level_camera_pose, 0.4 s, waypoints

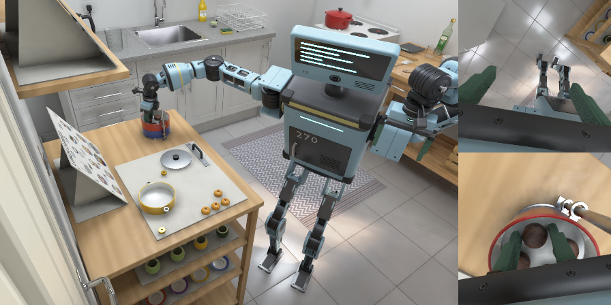R -354 902 1391, -14 99 2, 20 1 98, 42. L 513 535 740, 0 100 0, -85 0 53, 110. Base. Camera 970, 4 62 79, 100 -6 0
R412726598486599502520501598042 L628634435500600500415500553110 B500500500

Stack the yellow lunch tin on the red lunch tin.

R412721598486599503519500598042
